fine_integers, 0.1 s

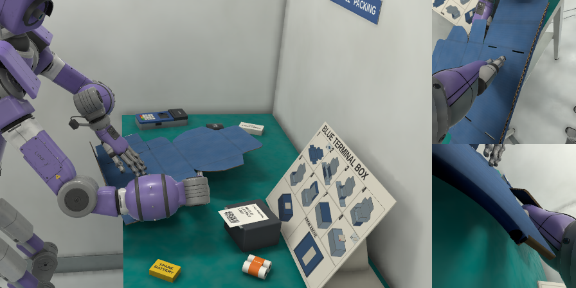R 579 -155 824, 36 30 -88, -11 95 28, 31, tips 53 101 80, 26 141 100, 4 153 102, -18 145 98. L 319 -1 874, -15 18 -97, -88 43 21, 29, tips 56 -104 74, 26 -143 97, 4 -153 102, -18 -144 98. Base. Camera 337 -1369 1646, 20 87 -45, 98 -19 6
57881,-15466,82359,-777,27203,4256,3123,5336,10094,7992,2624,14123,9994,418,15312,10221,-1799,14474,9775,31868,-148,87442,16190,-26310,-3657,2920,5590,-10397,7425,2631,-14304,9714,385,-15331,10191,-1761,-14438,9757,0,0,0

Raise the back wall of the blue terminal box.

58107,-15122,82258,-771,27209,4256,3126,5436,10194,7892,2643,14339,9695,410,15293,10236,-1810,14488,9758,31860,85,86441,16163,-26482,-3655,2916,5570,-10350,7478,2625,-14308,9708,387,-15344,10175,-1752,-14402,9769,9,-2,-1
